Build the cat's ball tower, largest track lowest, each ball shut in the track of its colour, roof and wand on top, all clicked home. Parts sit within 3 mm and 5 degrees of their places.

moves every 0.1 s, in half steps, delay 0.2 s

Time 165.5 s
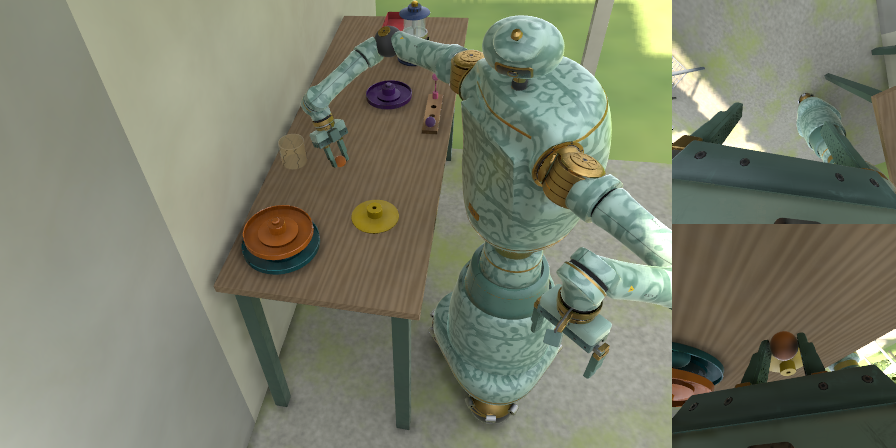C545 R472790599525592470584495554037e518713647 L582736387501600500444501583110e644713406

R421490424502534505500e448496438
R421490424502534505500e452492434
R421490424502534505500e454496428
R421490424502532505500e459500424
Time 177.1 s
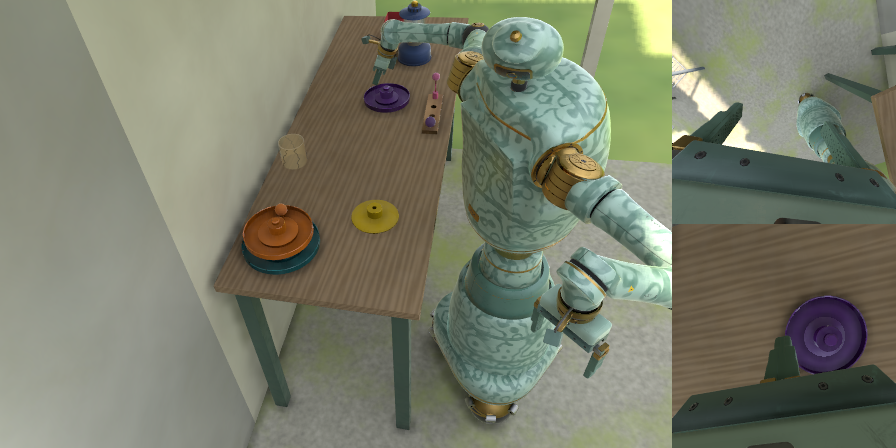C545 R510781704467594509527500596000e592725665 L582736387501600500444501583110e644713406

R530526557500506500540
R535540563500506500535
R533542558502506499500e486526498
R527536549
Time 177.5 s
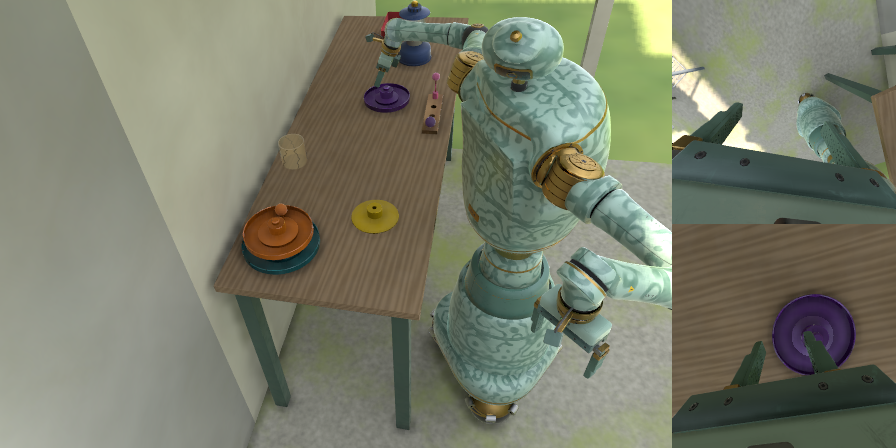C545 R515785713467594510530501595075e590727665 L582736387501600500444501583110e644713406

R515520528
R507506510
hold
hold
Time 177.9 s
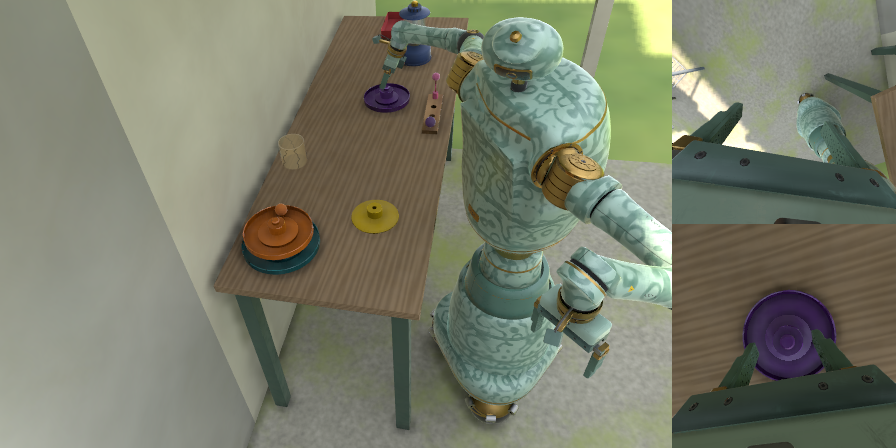C545 R520792722468594511532500595075e588730665 L582736387501600500444501583110e644713406

R498518501
R498538501
R499546503
R501544502
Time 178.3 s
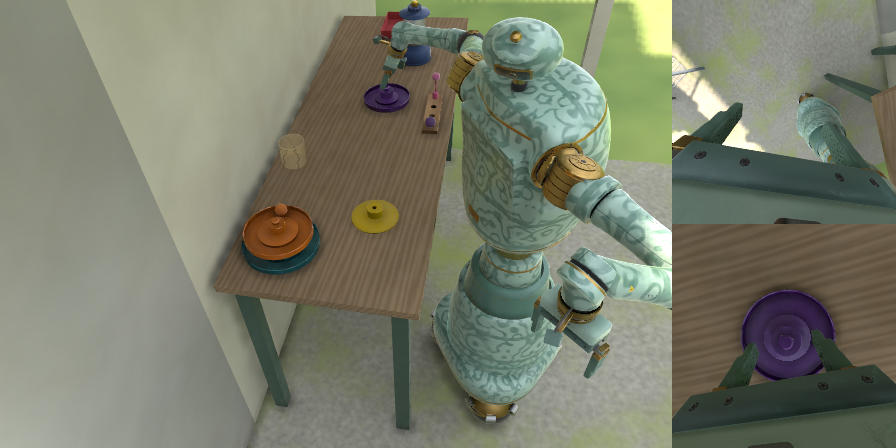C545 R520794722468594511532500595075e587732665 L582736387501600500444501583110e644713406

R502536499
R502526499
R500516500
R500506500
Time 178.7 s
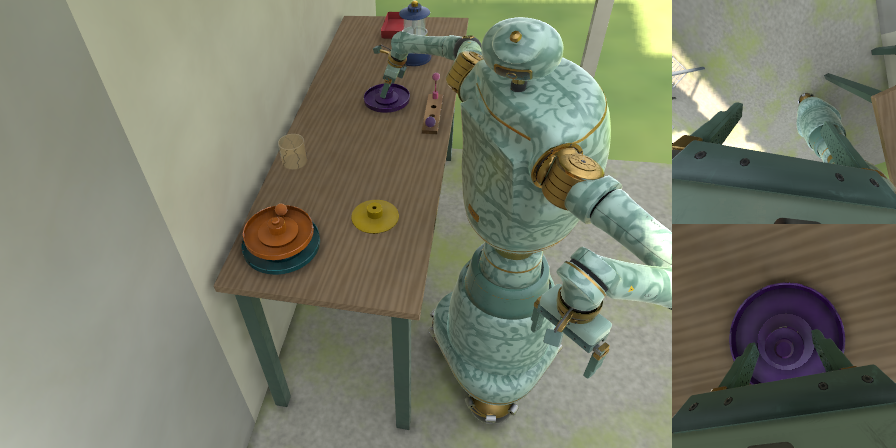C545 R520803722468594511532500595075e585735664 L582736387501600500444501583110e644713406

R500502500
R500500500500502500460
R500500500500502500460
R500500500500500500460
